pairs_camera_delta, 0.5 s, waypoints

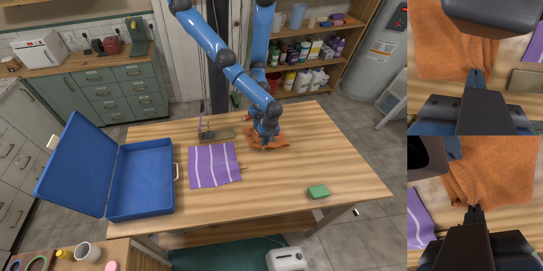R 316 37 970, 7 65 76, 99 -11 0, 5. L 293 -52 1043, 6 77 63, -99 10 -2, 4. Base. Camera 837, -8 -65 -75

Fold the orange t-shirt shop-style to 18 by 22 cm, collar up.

R: position x=+0 y=+0 z=-1 rotation rx=-0.2 ry=+0.3 rz=-0.3 grip=-5 | L: position x=-2 y=-9 z=+8 rotation rx=+1.5 ry=+1.7 rz=-1.0 grip=-4 | base forward=+0 left=+0 turn_left=+0.0
